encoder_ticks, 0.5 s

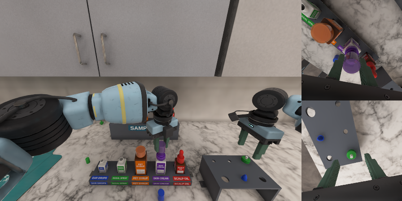R joints 136 61 -100 94 101 -98 -56, 507 -388 156, 0 0 -100, 100 -2 0, 58. L joints 133 2 -97 71 -71 90 -82, 518 -43 158, 1 0 -100, 49 -87 0, 34. Torso joints 423. Base. Camera 198 0 472, 94 0 -34, 0 -100 0
3594,2739,909,3116,3194,936,1415,58,3561,2068,946,2859,1236,3070,1113,34,423,0,0,2048

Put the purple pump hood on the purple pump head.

3594,2738,909,3115,3194,936,1414,58,3534,2074,931,2880,1213,3042,1123,25,423,0,0,2048
